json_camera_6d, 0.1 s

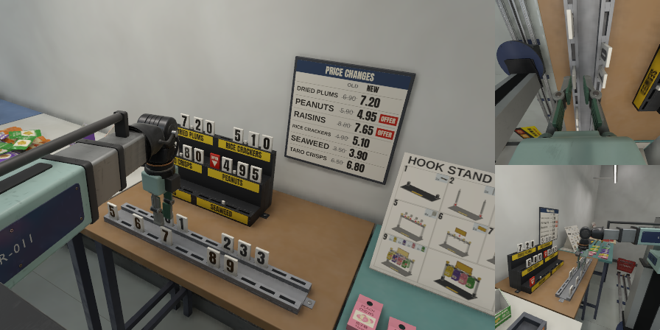R -210 127 856, -6 88 47, 49 -38 78, 20. Base. Camera 612, 5 -88 -46
{"arm": {"position": [-0.210, 0.127, 0.856], "rotation": [-0.868, -0.273, 0.415, 0.493, -0.381, 0.782], "gripper": 0.020}, "base": [0.000, 0.000, 0.000]}

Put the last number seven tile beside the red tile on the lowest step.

{"arm": {"position": [-0.203, 0.159, 0.858], "rotation": [-0.867, -0.271, 0.418, 0.495, -0.380, 0.781], "gripper": 0.020}, "base": [0.000, 0.000, 0.000]}
